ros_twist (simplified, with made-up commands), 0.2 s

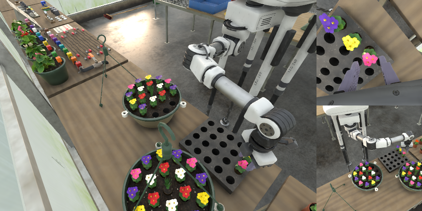R 546 504 973, -1 -1 -100, 26 97 -1, 42. Base. Camera 910 635 1557, -23 -64 -73, -92 39 -5

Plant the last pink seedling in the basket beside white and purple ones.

twist: {linear: {x: 0.000, y: 0.001, z: -0.026}, angular: {x: 0.00, y: 0.00, z: 0.00}}
gripper: {position: 0.042}
cmd_vel: {linear: {x: 0.000, y: 0.000}, angular: {z: 0.00}}
